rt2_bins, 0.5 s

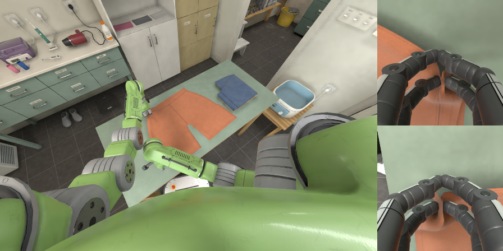R 259 105 57, -2 3 -100, 89 47 0, 0, tips 18 -2 147, 18 7 148, -18 9 147, -18 -9 146. L 621 182 46, -1 4 -100, 89 46 1, 0, tips 18 2 147, 18 -7 148, -18 -5 146, -18 12 146. Base. Head -12 63. Camera 95 -12 806, 44 -9 -89, -20 -98 0

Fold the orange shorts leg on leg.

0 136 113 147 124 126 128 255 128 128 128 128 128 128 128 128 128 128 128 128 133 119 142 124 126 128 254 128 128 128 128 128 128 128 128 128 128 128 128 128 128 128 128 128
